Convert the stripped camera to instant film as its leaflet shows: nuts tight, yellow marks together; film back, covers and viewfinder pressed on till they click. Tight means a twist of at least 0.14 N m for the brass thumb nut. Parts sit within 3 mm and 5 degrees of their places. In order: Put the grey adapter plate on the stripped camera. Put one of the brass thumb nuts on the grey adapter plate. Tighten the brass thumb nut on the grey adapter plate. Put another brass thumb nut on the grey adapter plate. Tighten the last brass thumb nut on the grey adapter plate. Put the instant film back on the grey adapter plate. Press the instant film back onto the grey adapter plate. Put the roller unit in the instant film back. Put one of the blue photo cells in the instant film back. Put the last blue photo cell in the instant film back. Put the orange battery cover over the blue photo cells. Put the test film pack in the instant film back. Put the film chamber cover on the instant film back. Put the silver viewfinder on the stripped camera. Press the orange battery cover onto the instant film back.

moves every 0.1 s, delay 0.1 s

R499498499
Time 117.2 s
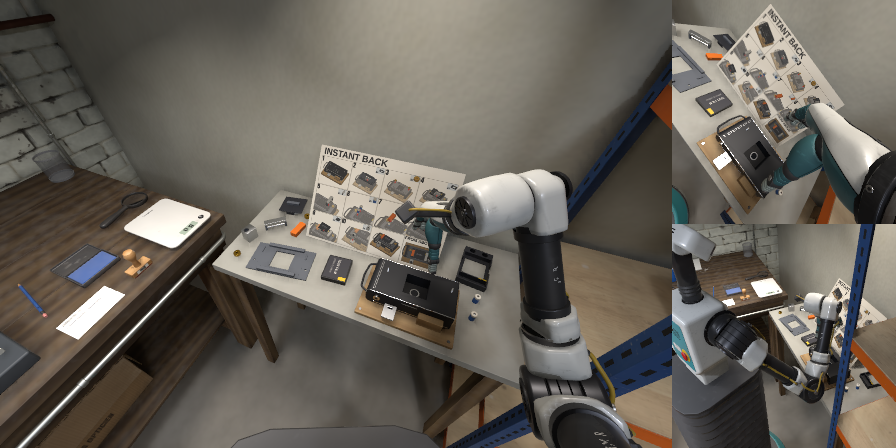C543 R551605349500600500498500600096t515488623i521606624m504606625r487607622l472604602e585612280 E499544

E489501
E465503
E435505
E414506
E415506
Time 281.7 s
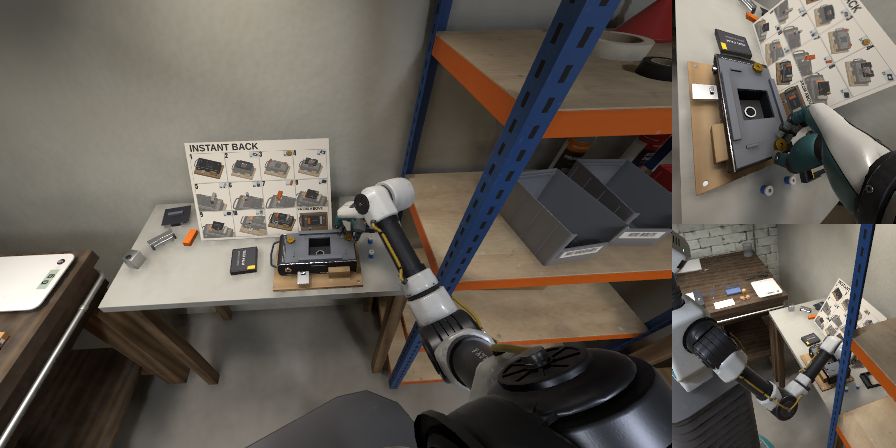C545 R514646386500600500422500563018t515531625i524563626m506563626r490540566l479539560e555619299 E474546

R500499499500502500500t501507498i499496499m500496499l500500499
R500499499500502500500t502514495i499494497m499492497r500500497l501500498
R500498499500502500500t502517494i498492497m499491496l501500497
R500498499501503500500r500500497
R500498499501505500500i498491497m500491496r500500497l501500497
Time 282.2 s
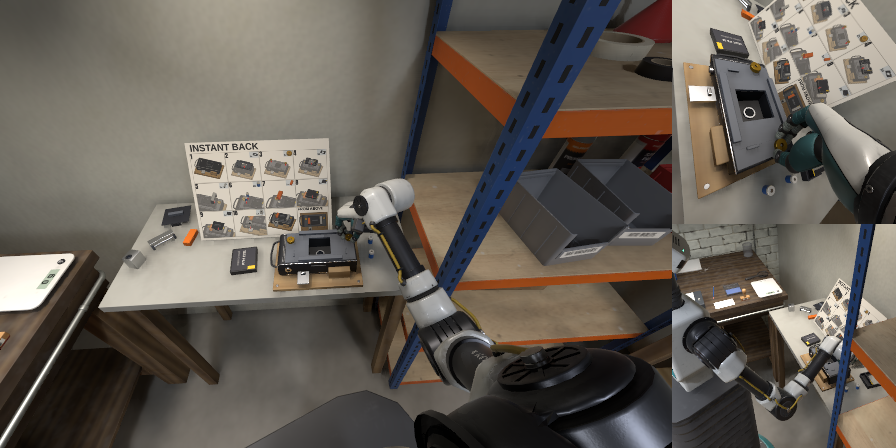C545 R515646386500600500424500565014t515533624i524561626m506562625r490540564l479539557e555620299 E474546

R500498499500519499500t501516495m500491497r500500497
R500498499500538499500r500500497l501500498
R499498498500550500500i498490497r500500497l500500498
R500498498500553500500t503517495l500500498
R500498498500554499500t506519494i498490497m500490496r500501497l500501498
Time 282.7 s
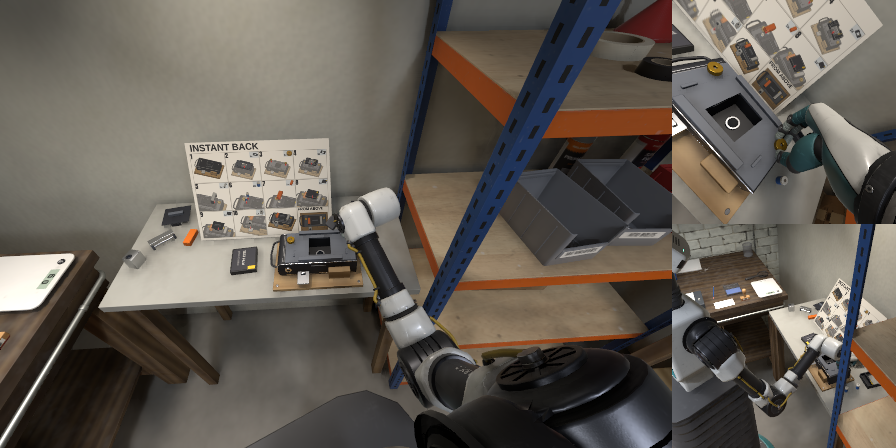C545 R514646386499600500471500596013t511534624i524560625m506562626r491540559l479539554e546624292 E474546

R500498498500555499500t509520493i498489496m500487494
R500498498500556499500t511521492i497487495m499487494l500501499
R498498498500554499500t513520493r499501499l500501499
R497498498500539499500t514520493i496485494m499491496
R496497499500518499500t515519493i496484494m500497499r499501499l500501499
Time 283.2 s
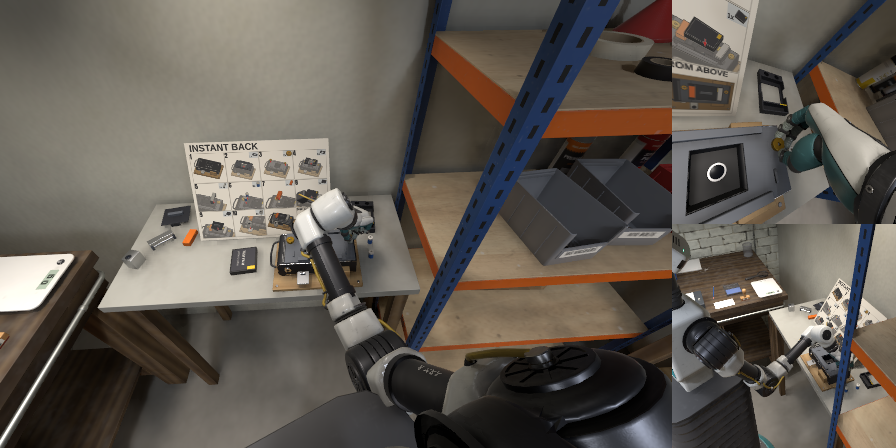C545 R515646386500600500561500579006t508537623i525562626m505554622r490541557l479540552e523622291 E474546

Rm501499500r500501499
R497498500500500500500t516519493i495482493r500502499l500501499
hold
Rt513517494i497483494m500498499
Rt506508498i500492498m500499500r500499500
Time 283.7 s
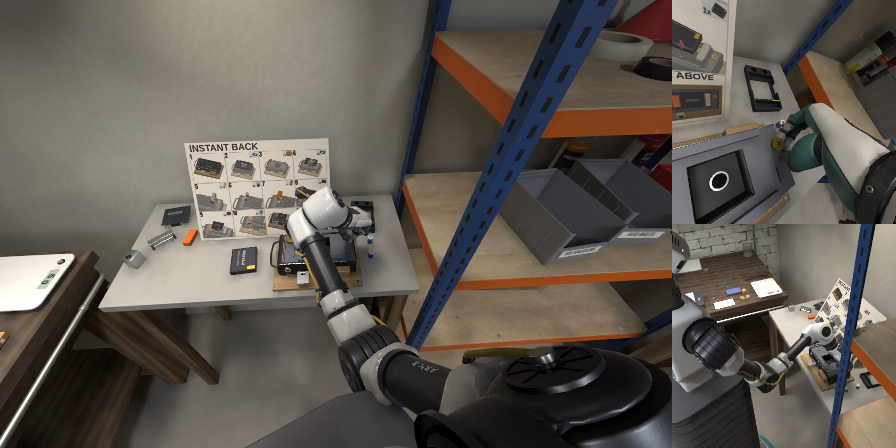C545 R515646386501600500568499573006t510537623i523563626m506554623r490543556l478542551e519620293 E474546

Rt499499500i501500500m500501500
Rt499497500i500502500m500504501
Rt500495500i500504499m500506500
Rt503490500i500507499m500512501r500500503l500498503
Rt504490501m500514502r500499504
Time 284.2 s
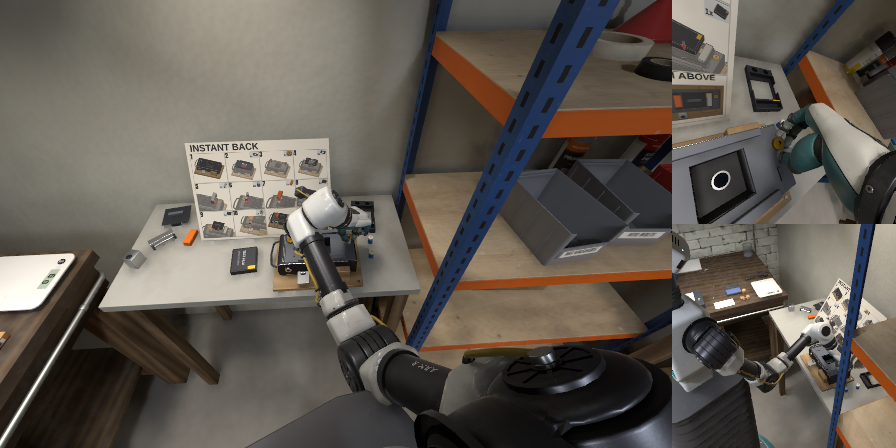C545 R515646385501600500568499573014t509534623i524567626m506558623r490542556l478542551e520620293 E474546

Rt505493501i500502500m500513502r500499508l501498506
Ri500499500m500505501
R500496499500497500500i500498500m500499501
R500493498500493500500r500500502l500500502
R500489498500488500500t501500500r500500502l500500502
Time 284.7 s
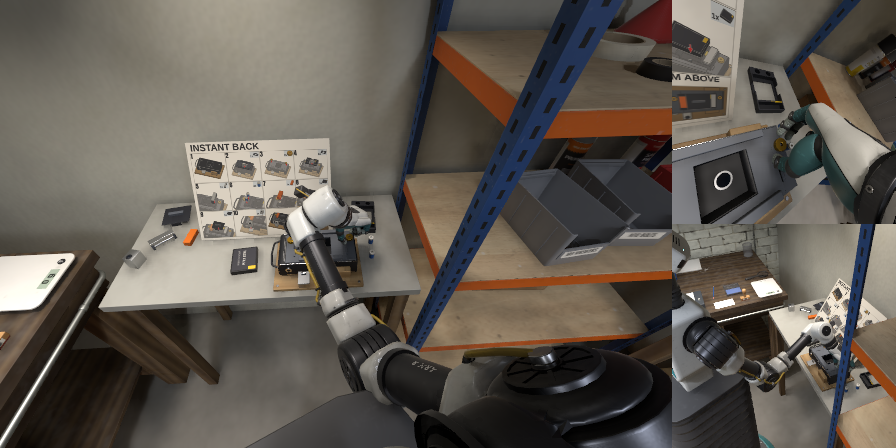C545 R514646386500600500566500575030t514525624i524569626m506570625r490541564l479539557e520620293 E474546

R500487499500485500500
R500486499500483500500
R500486499500483500500l500500501
R500488499500486500500
R499490498500489500500
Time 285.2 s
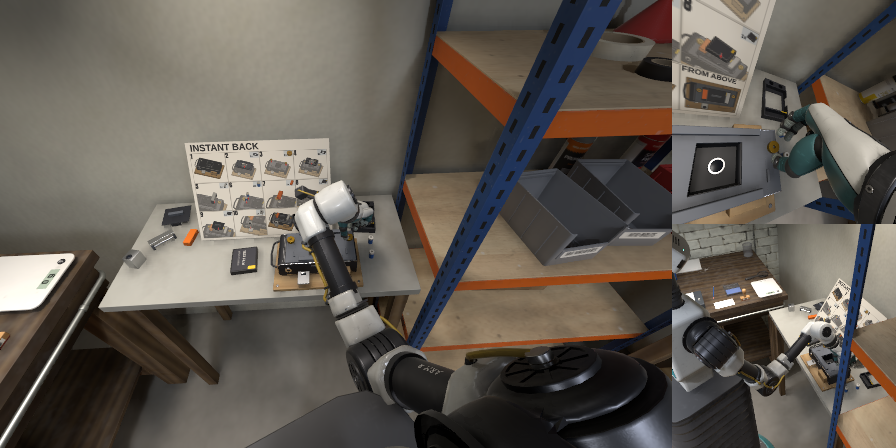C545 R515640386500600500543500590029t515525624i524569626m506569626r490541566l479539559e523622292 E474546

R499493498500493500500
R500495499500496500500
R500497499500498500500
hold
hold
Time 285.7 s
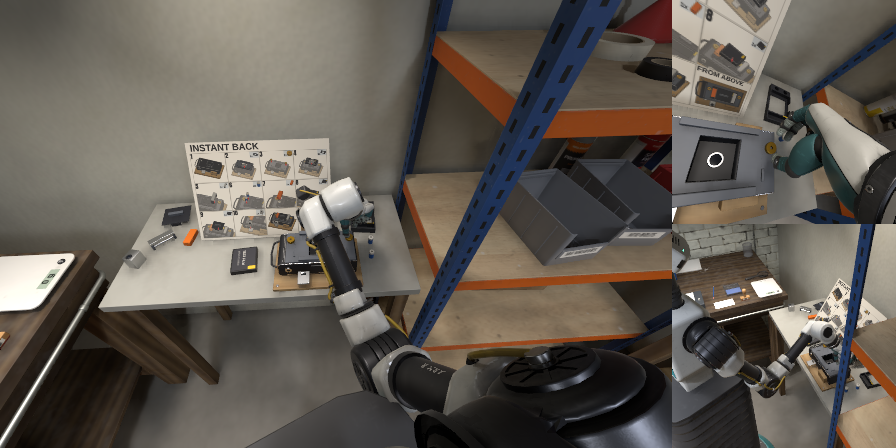C545 R515638386500600500534500594029t515525624i524569626m506569626r490541566l478539560e525622292 E474546

R503497506501497500500t500497501i499502500m500503500
R507496515502495500500t500494501i499505500m500506500
R512498526502492500500t500495500i500505500
R516503534503489499500
R519511539504487499500
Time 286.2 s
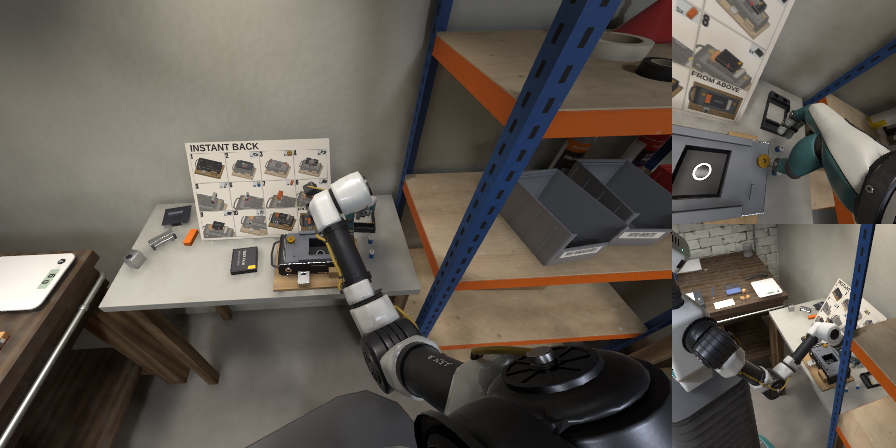C545 R518638394501600502525498597039t515520625i524574626m506574626r490541566l478539560e530621297 E474546

R518520537504487500500
R515523531504490500500
R510521522503493500500
R506515514502495500500
R503509508502497500500
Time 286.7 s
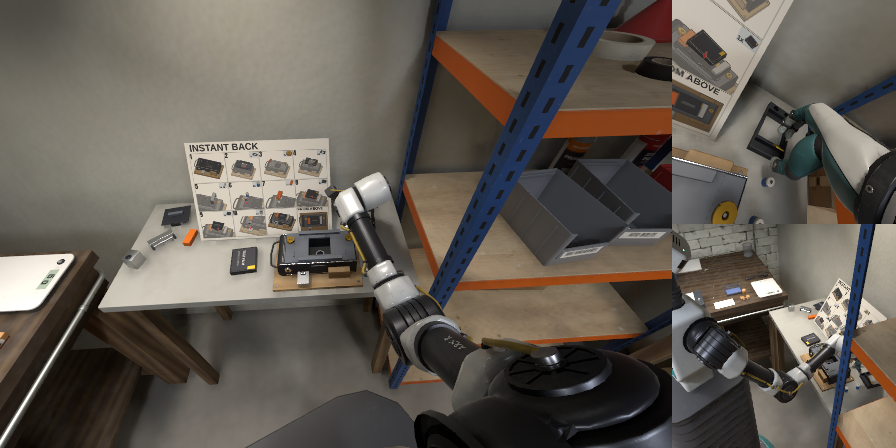C545 R526648410501600507507493600040t515520624i524574626m506575626r490541566l478539560e539616305 E474546

R502504503
R501502501501499500500
hold
hold
hold
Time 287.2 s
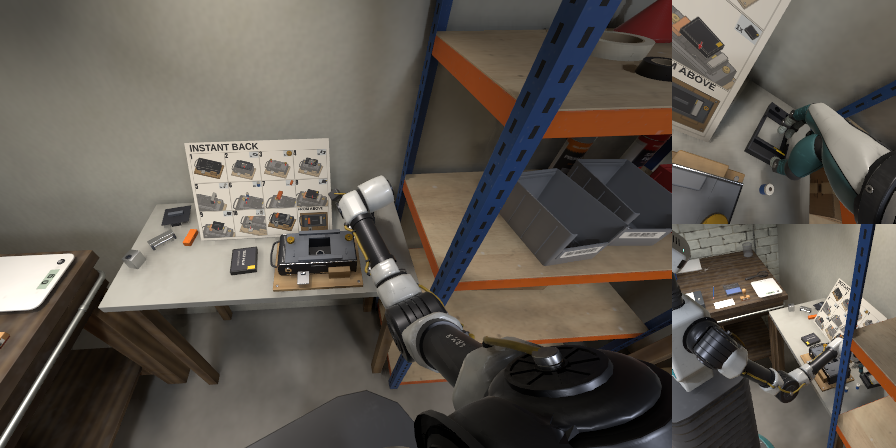C545 R527651413500600508505492600040t515520624i524574626m506575626r490541566l478539560e541616306 E474546

R499509499
R500519499
R500524498
R500521498
R499515498
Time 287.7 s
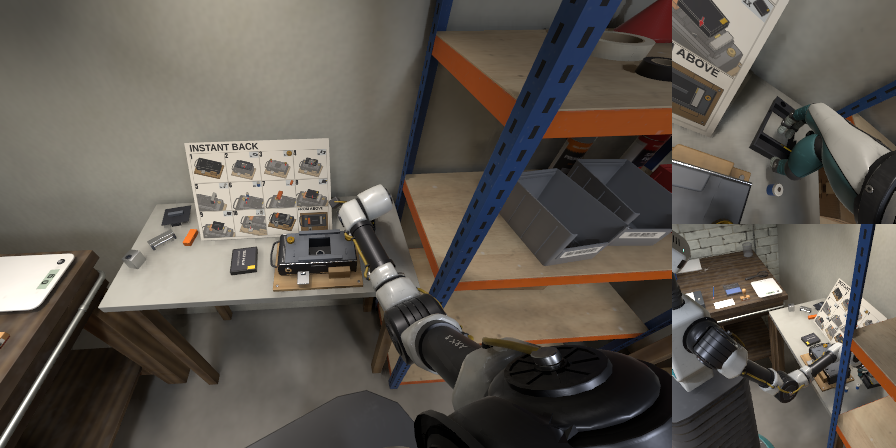C545 R527659413500600508505492600040t515520624i524574626m506575626r490541566l478539560e540616306 E474546

R499509498
R499503499
hold
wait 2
Rt500505500i500494500m500494500
hold
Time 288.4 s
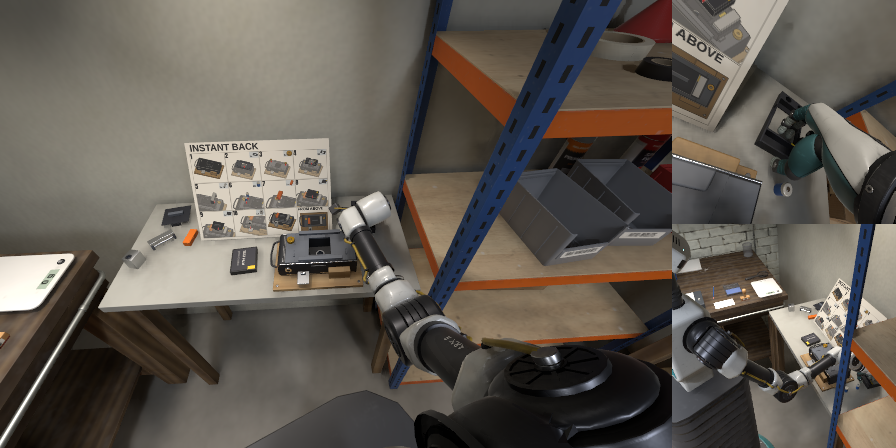C545 R527663413500600508505492600040t515520624i524574626m506575626r490541566l478539560e539616305 E474546

Rt500505500i500494500m500494500
Rt500504500i500494500m500494500
Rt500504500i500494500m500494500
Rt500504500i500494500m500494500
Rt500501500i499498499m500498499
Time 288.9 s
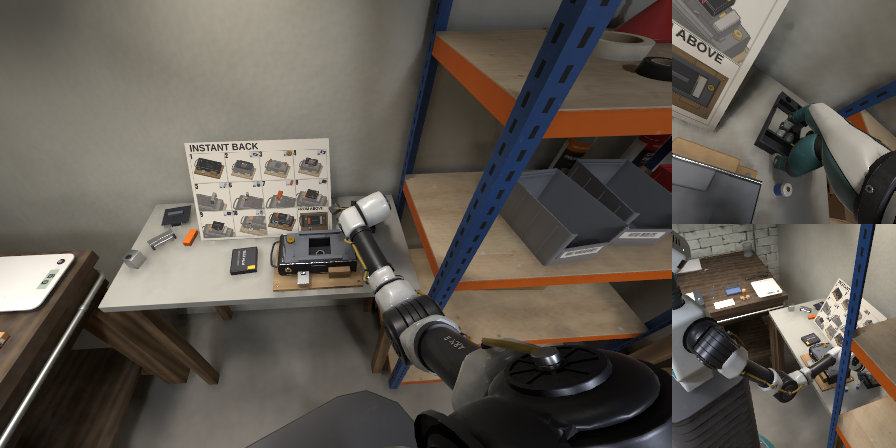C545 R527663413500600508505492600025t515526624i524565626m506566626r490541566l478539560e539616305 E474546

Rt501512497i499494498m500495497r500500499l500500499
Rt502523493i498490496m500491495r500500497l501500497
Rt503529489i498486495m500487494
Rt503527490r500500497
Rt503528490i498486495m499486494r500500497l501500498
Rt503527490l501500498
Rr500500497l500500498
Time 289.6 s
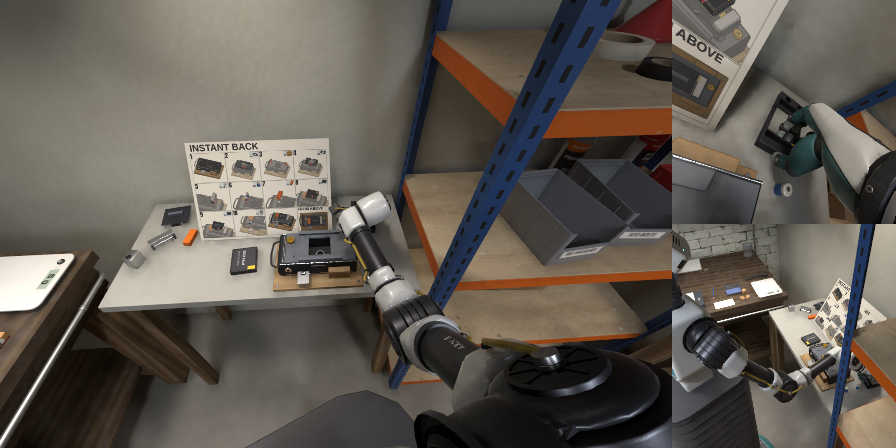C545 R527663413500600508505492600021t515528624i524564625m506564625r490541562l479539556e539616305 E474546

Rr500500497l500500498
R500496499
R500487499r500501497l500501498
R500478498
R500474498
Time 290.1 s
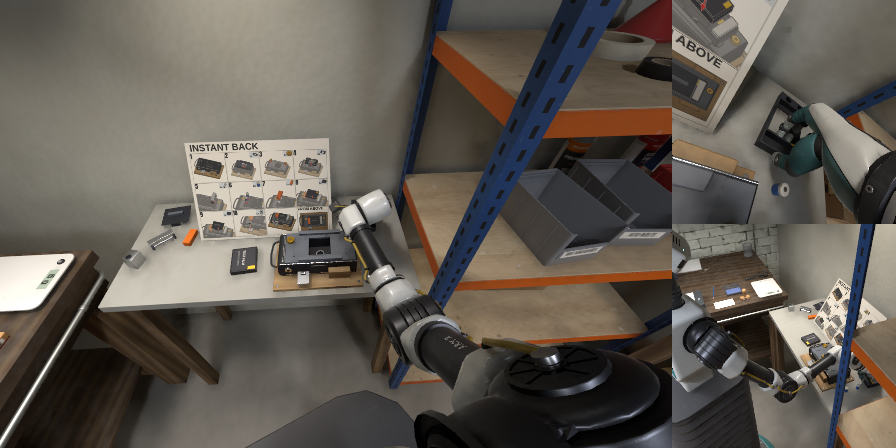C545 R527660413500600508505492600021t515528624i524564625m506564625r491541558l479540553e540616305 E474546

R500476498r499501499l500501499
R500482499
R500489499
R499493499r500501499l500501499
R499496499
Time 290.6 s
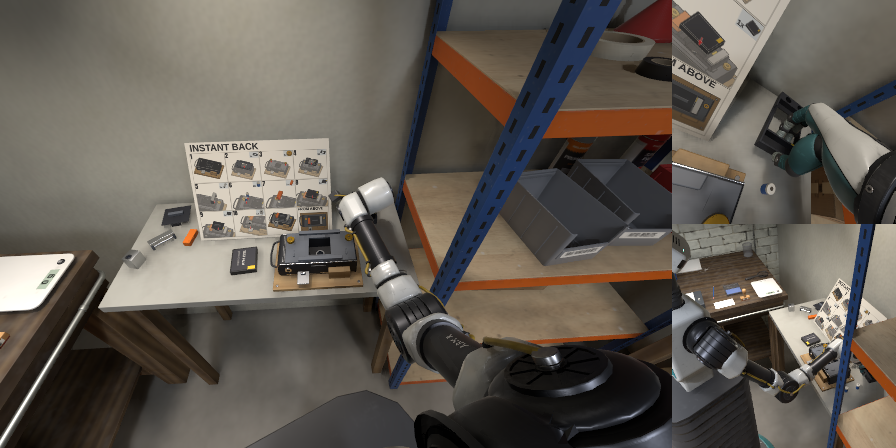C545 R527652412500600508505492600021t515528624i524564625m506564625r490542557l478541552e541616306 E474546

hold
hold
R500486498
R500473498
R499460498500499500500
R497455496500497500500
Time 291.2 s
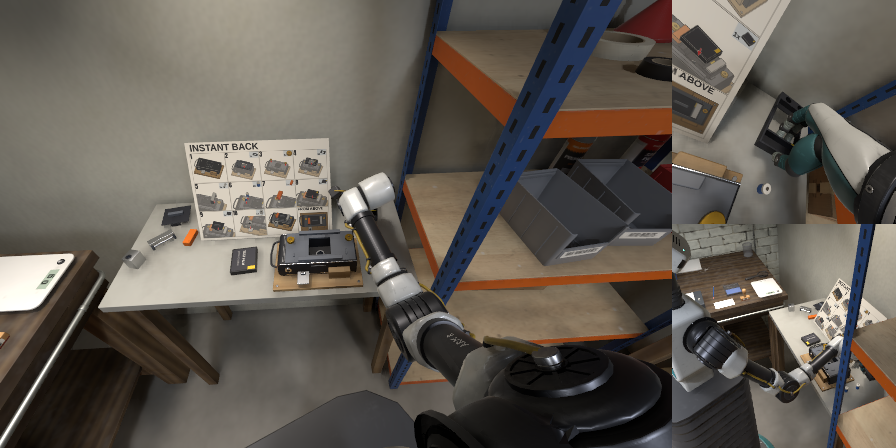C545 R527647412500600508505492600021t515528624i524564625m506564625r490543556l478542551e541615307 E474546

R493454489501492500500
R489461480500486500500
R486468475500482500500
R485473474500481500500
R485479475500480500500
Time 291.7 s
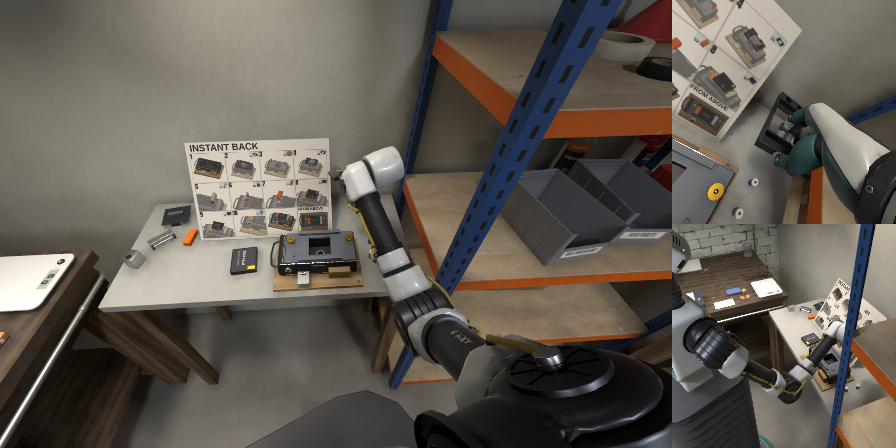C545 R523627406499600509488491599021t515528624i524564625m506564625r490543556l478542551e544615308 E474546

R487484478500480500500
R489489482500480500500
R490493484499480500500
R492498486499481500500
R493500488500481501500
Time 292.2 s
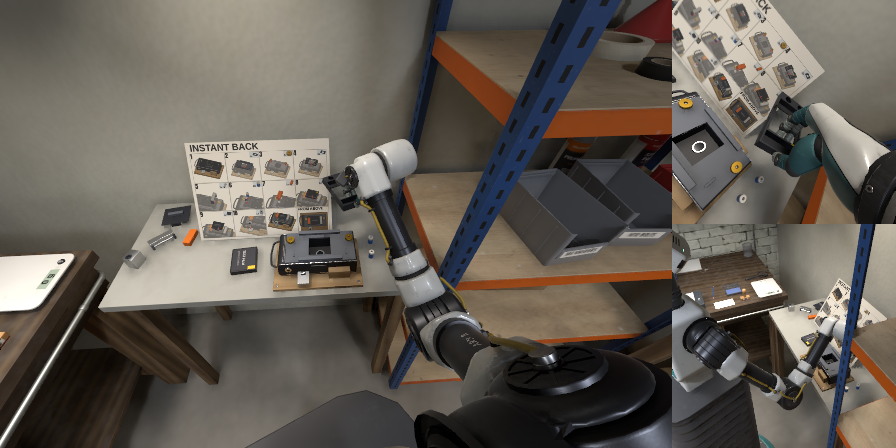C545 R517620396497600508454492588021t515528624i524564625m506564625r490543556l478542551e550615307 E474546

R494502489500480501500
R495503490500480501500
R495503490500481500500
R495503491500481500500
R494503491500481500500
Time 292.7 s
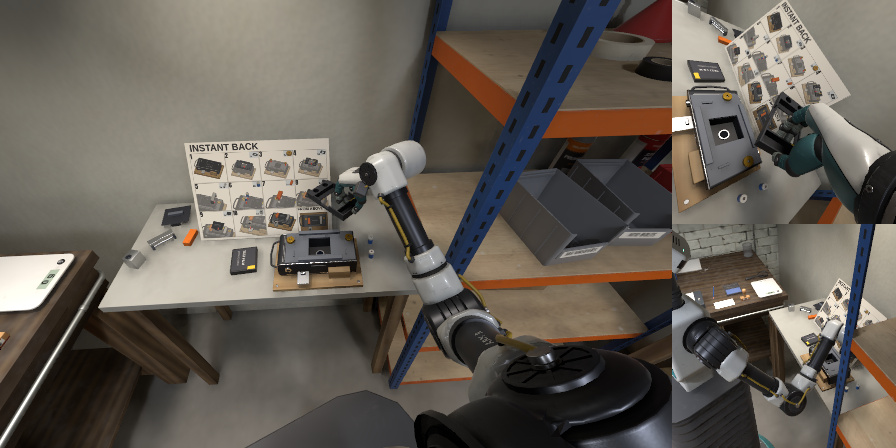C545 R514622391494600506426492567021t515528624i524564625m506564625r490543556l478542551e557614307 E474546

R494503491500481501500
R494503490500481501500
R494504490500480500500t502527490m500487495
R494503490500481500500
R494503490500481500500
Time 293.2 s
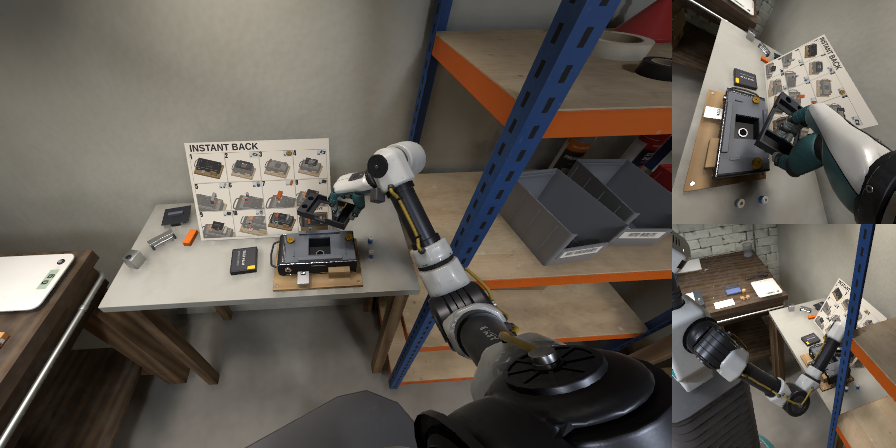C545 R511625386492600503408492537021t515528624i524564625m506564625r490543556l478542551e559611309 E474546

R495503491500481500500
R495504491500481500500
R494509491500481500500
R494514491500483501500
R497522494499489500500
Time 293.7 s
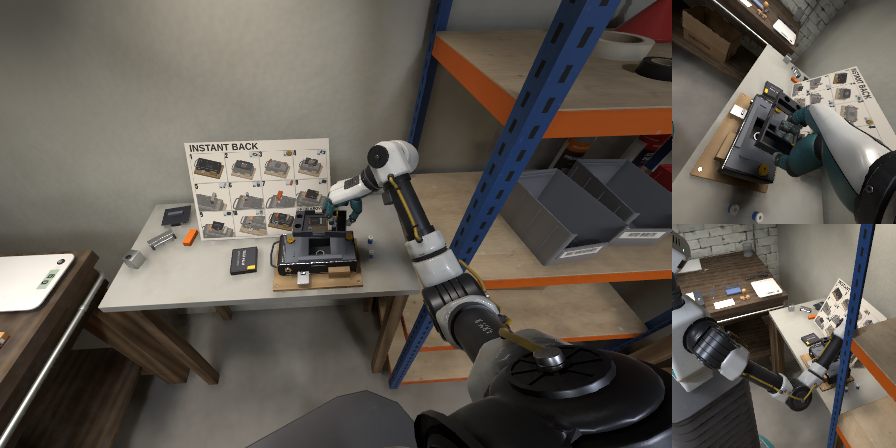C545 R508628382492600501400492503021t514528624i524564625m507564625r490543556l478542551e556609312 E474546

R499526497
R499522498
R500514498
R500506499
R499502499
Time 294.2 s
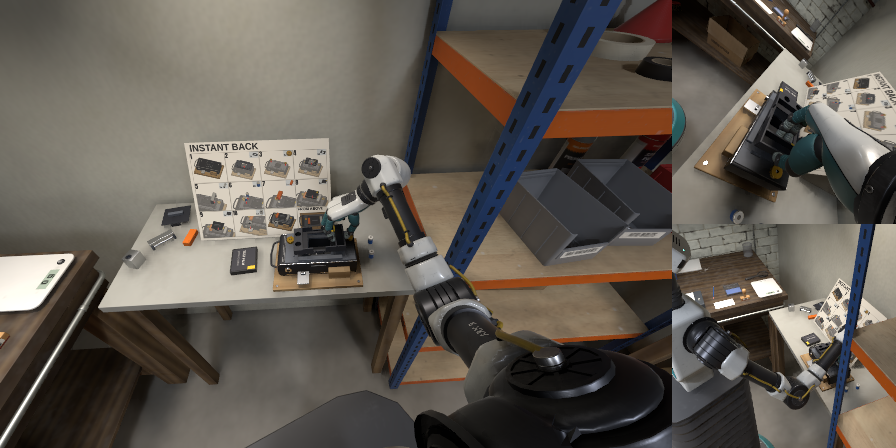C545 R508640380492600499401492494021t514528624i524564625m507564625r490543556l478542551e553611311 E474546

hold
hold
Rt504527490m499486494
hold
R500498499501500501500
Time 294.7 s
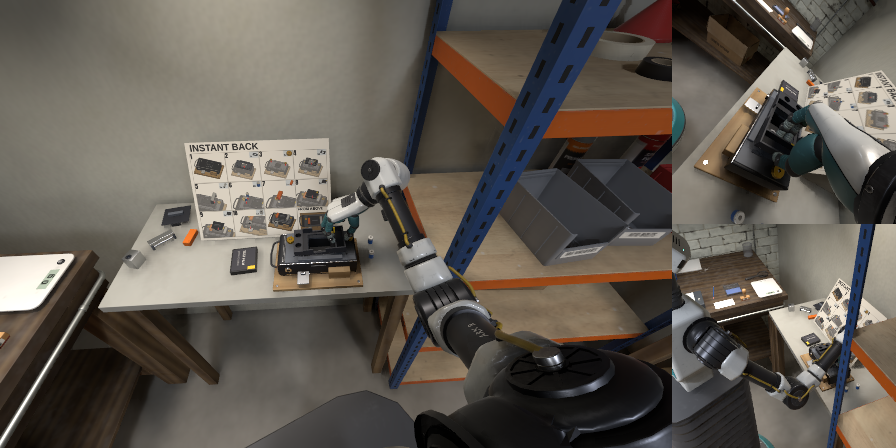C545 R507641380492600499401492494021t514528624i524564625m506564625r490543556l478542551e553611311 E474546

R501498499501502501500
R501499498501504502500
R500500498
R500501498
R499501499
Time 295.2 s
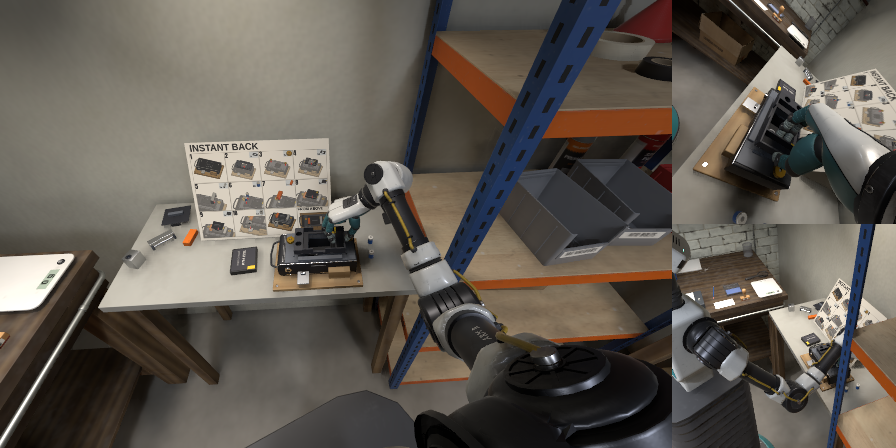C545 R508641380490599500401490497021t515528624i524564625m506564625r490543556l478542551e555612309 E474546

R499503499
R500503499
R500503499
R500502499
hold
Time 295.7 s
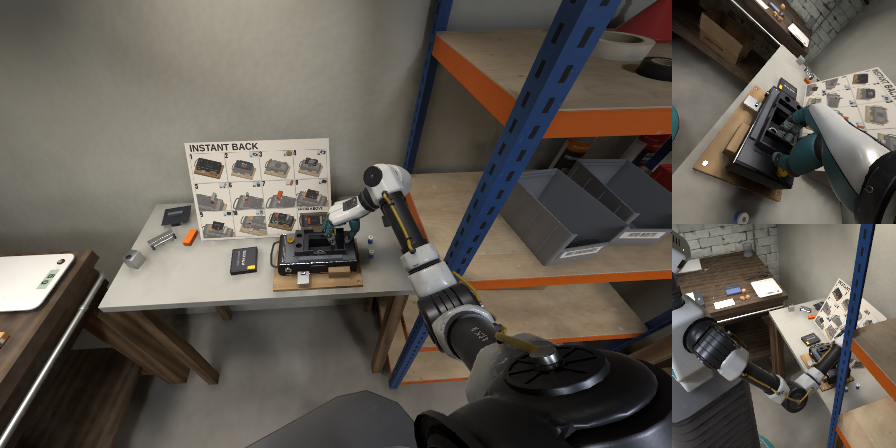C545 R508643381490599500401490497021t515528624i524564625m506564625r490543556l478542551e555613309 E474546

hold
R499499499
hold
hold
R500499498
R500500498
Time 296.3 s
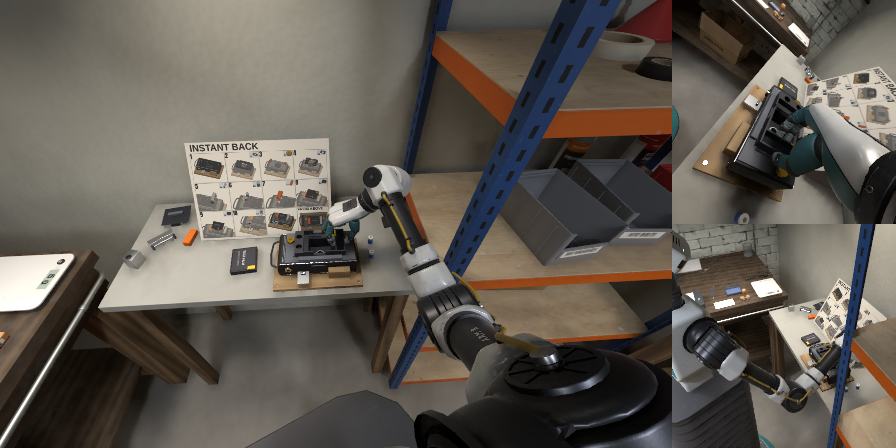C545 R508644381490599500401490497021t515528624i524564625m506564625r490543556l478542551e555613309 E474546

hold
R499500499
hold
hold
hold
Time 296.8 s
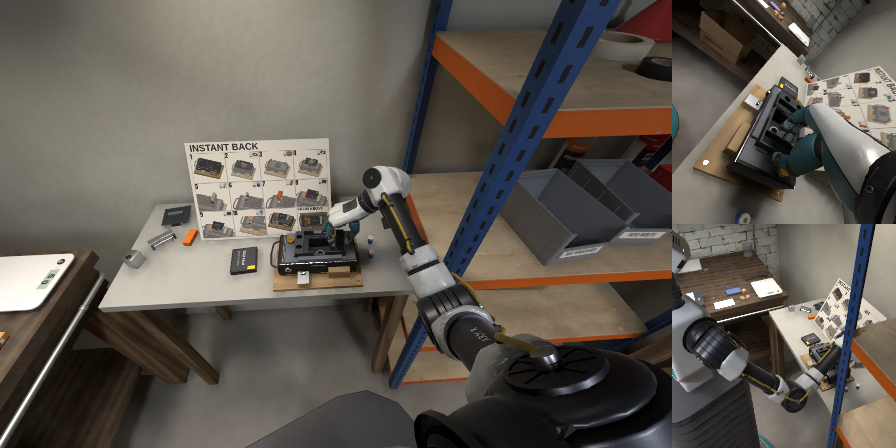C545 R508645381490599500401490497022t515527624i524564625m506564625r490543556l478542551e555613309 E474546

Rt502514496i499493498m499493497
Rt501500500i500499500m500499500
Rt500498500i500502500m500502500
Rt500496500i500504500m500504500
Rt500495500i500507500m500507500r500499502l500499501
Rr500497503l501497503
Rt500498500m500503500r500498506l500499504
Rr500499504l500499503
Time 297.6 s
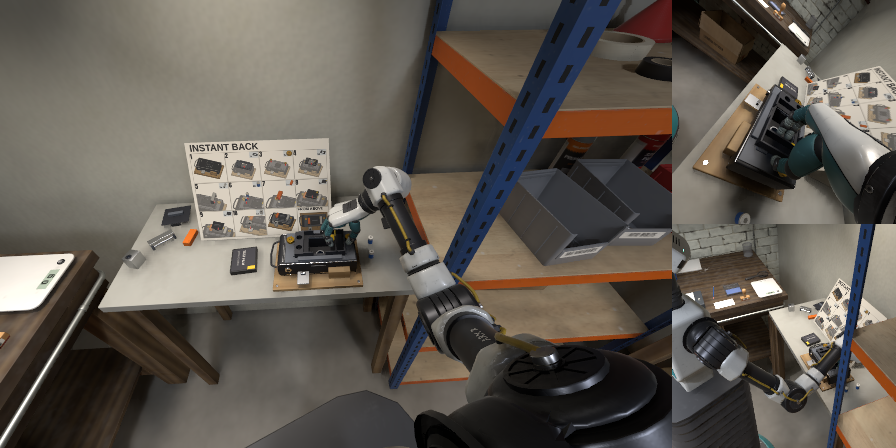C545 R508645381490599500401490497035t515521624i524571625m506572626r490541558l478540553e555613309 E474546

Rr500500503l500501504
Rt500501500r500500502l501499504
R500494498r500500502l501499504
R500488499r500500502
R500485499r500500502
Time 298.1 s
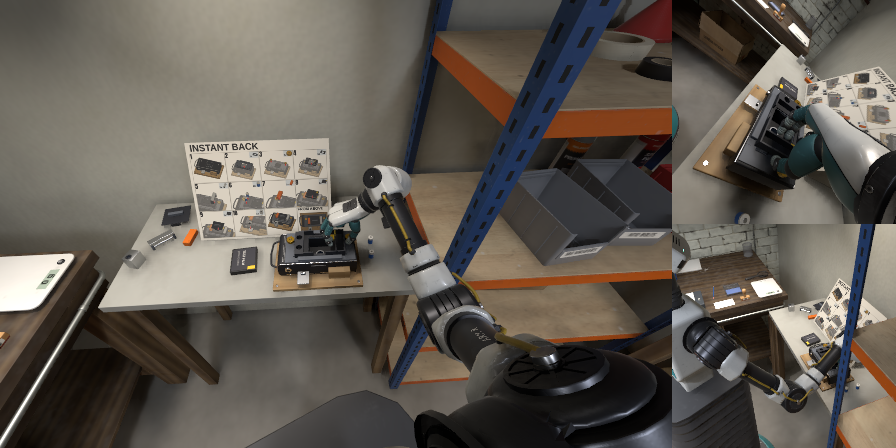C545 R508644380490599500401490497035t515522624i524572625m506572626r490540563l479539559e555613309 E474546

R499485499r500500502
R499487499r500500502
R499491499
R500495498
hold
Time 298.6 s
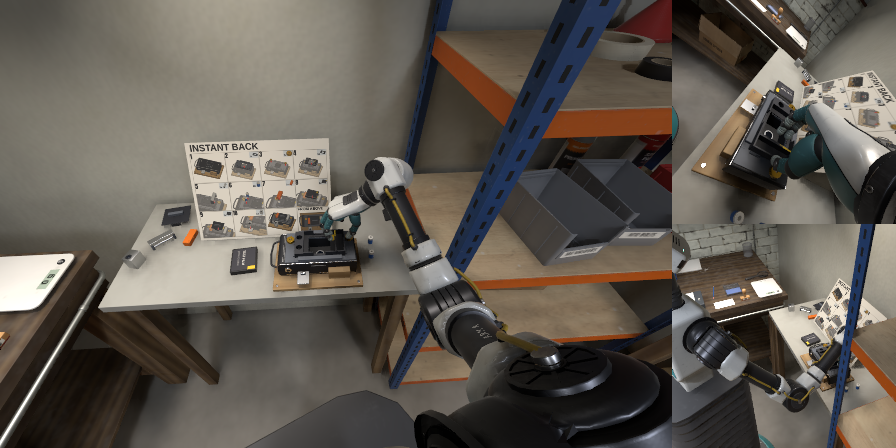C545 R508638381490599500401490497035t515522624i524572625m506572626r490540566l479539559e555612310 E474546

hold
hold
R496498499500506499500t500488500i500512500m500512500
R493498498500513499500t500485500i500515500m500515500
R490498498500518499500
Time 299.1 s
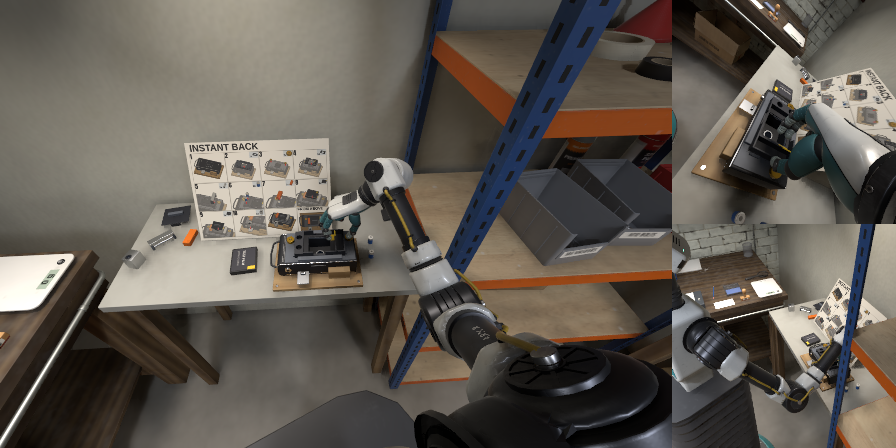C545 R507638381491600501400491503045t515517624i524577626m506577626r490540566l479539559e555612309 E474546

R490498498500519499500
R490498498500519499500
R490499498500519499500
R489499498500520499500
R490499498500520499500
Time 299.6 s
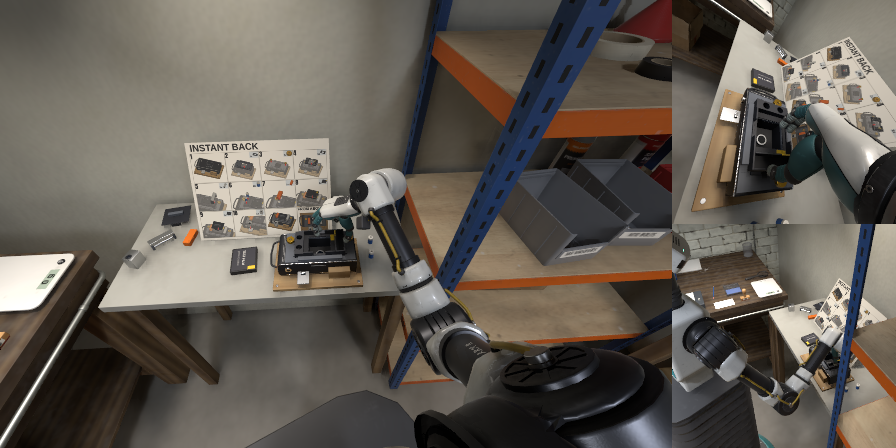C545 R502638380493600503407492536064t515507624i524586625m506586626r490540566l479539559e552618302 E474546

R490498499500520499500
R490499498499519499500
R490498498499519499500
R490498499500519498500
R489498499500520498500
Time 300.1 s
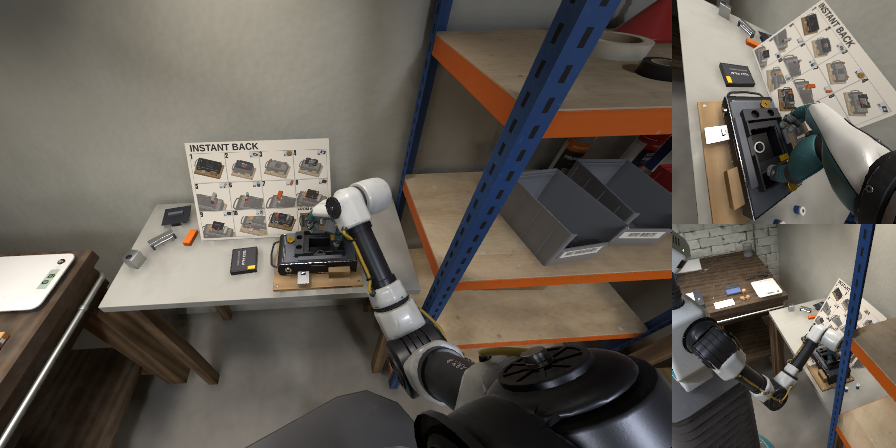C545 R497638380495600504426494567064t515507624i524586625m506586626r490540566l479539559e541623295 E474546

R489499499499520499500
R490499498499519499500
R490499499499519499500
R490498499500520499500
R490498499500520499500
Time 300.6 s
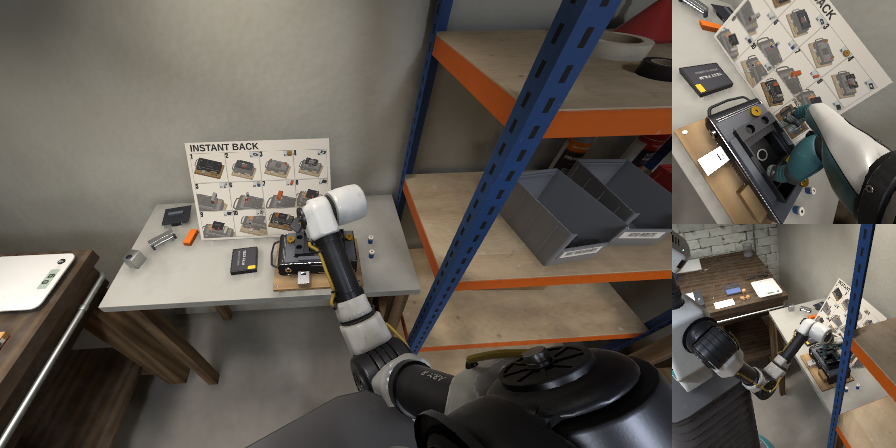C545 R493639380498600503454497589064t515507624i524586625m506586626r490540566l479539559e525624289 E474546

R489499498499519499500
R490499498499518500500
R492498499499515500500
R496498499500508500500
hold
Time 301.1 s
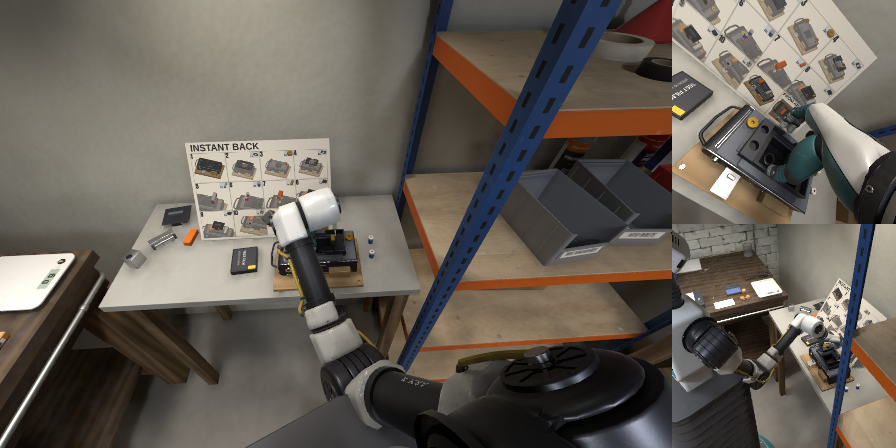C545 R488638380499600502484498599064t515507624i524586625m506586626r490540566l479539559e513621285 E474546

hold
R499498498500500499500
hold
hold
R510499500500503500500
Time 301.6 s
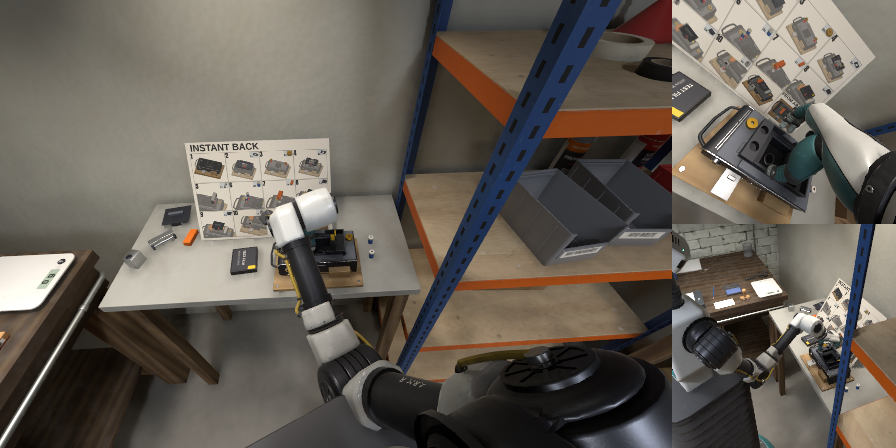C545 R488638380500600502484498599064t515507624i524586625m506586626r490540566l479539559e512621285 E474546

R521500501500505500500
R528500501500506500500
R528499501500506500500
R520502500499505500500
R510504500
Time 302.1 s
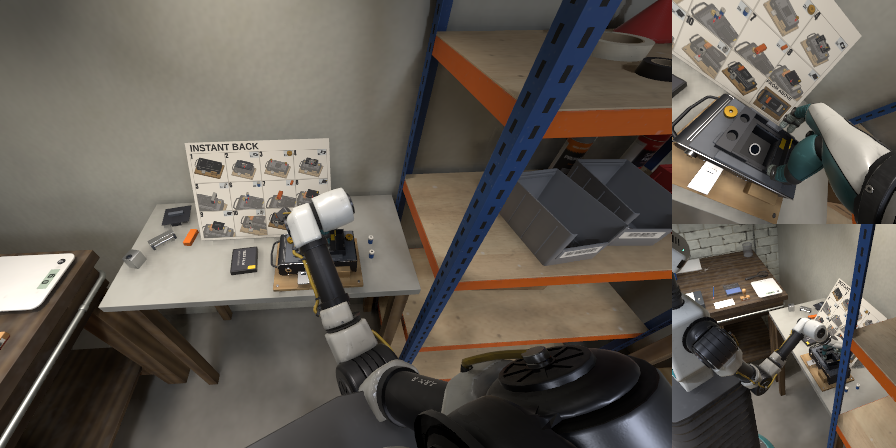C545 R499639381500600501493499600064t515507624i524586625m506586626r490540566l479539559e519623286 E474546

R502504499500501499500
R500502499
R499502499
R500502499
R500503499
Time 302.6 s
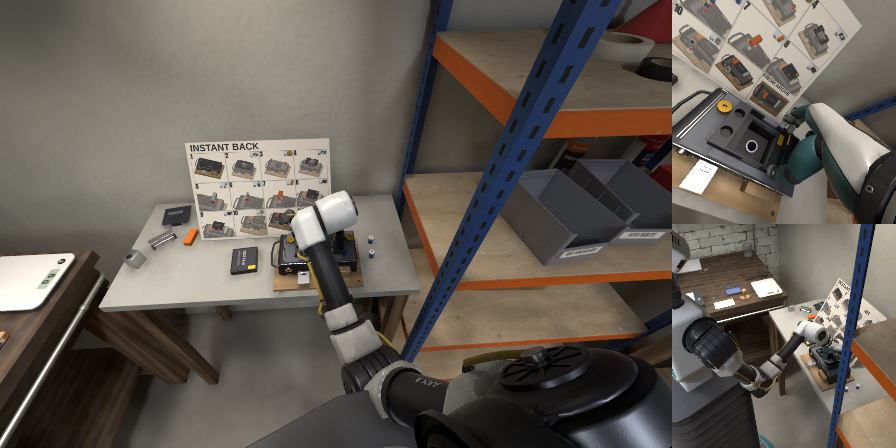C545 R501641381500600501495499600064t515507624i524586625m506586625r490540566l479539559e521624286 E474546

R500503499
hold
R500503498
Rt501500501
hold
R499502499
R499495499499499500500m500501501
